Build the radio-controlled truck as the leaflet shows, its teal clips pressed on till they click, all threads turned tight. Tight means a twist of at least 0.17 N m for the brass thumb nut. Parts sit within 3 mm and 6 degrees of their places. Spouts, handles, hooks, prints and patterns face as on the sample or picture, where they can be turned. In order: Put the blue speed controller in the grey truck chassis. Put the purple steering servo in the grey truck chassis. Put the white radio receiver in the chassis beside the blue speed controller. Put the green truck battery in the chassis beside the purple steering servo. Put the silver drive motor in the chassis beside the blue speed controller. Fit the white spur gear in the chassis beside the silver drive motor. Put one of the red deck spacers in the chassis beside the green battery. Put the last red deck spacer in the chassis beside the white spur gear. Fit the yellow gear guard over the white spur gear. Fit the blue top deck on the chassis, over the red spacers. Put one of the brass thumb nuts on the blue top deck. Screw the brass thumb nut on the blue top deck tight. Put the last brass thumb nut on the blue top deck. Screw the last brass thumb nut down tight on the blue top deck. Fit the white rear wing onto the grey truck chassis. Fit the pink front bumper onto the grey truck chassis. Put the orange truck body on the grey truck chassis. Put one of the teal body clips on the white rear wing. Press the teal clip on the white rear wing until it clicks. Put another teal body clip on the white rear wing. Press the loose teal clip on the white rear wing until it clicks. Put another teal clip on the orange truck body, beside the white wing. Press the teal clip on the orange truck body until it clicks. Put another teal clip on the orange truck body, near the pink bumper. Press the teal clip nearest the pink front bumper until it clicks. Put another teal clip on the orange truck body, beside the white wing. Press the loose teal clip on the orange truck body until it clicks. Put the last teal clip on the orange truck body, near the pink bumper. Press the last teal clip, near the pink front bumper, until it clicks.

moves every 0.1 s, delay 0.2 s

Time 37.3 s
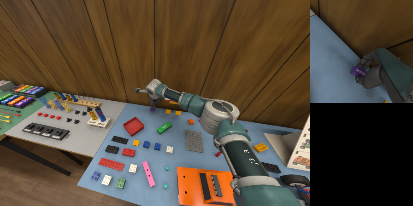C542 R497628383499598480503520598015t515532624i524562626m506562625r490540561l479540555e553566308

hold
hold
Rm500491497r500501498l500501498
hold
hold
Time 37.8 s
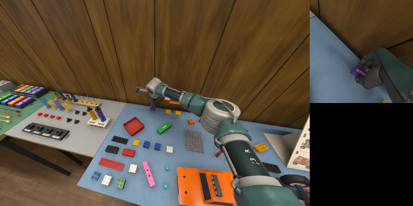C542 R497627383499598480503520598015t515532624i524562626m506562625r490541558l478541552e553565308

Rr499501499
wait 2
R499491499
R499481499e500489501
R500468499e501481502
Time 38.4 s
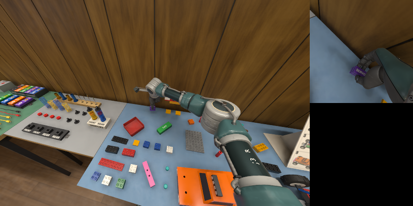C542 R497627383499598480503520598015t515532624i524562626m507562626r490542556l478542551e553565308

R500460499
R500451499
R500447499
R499445499
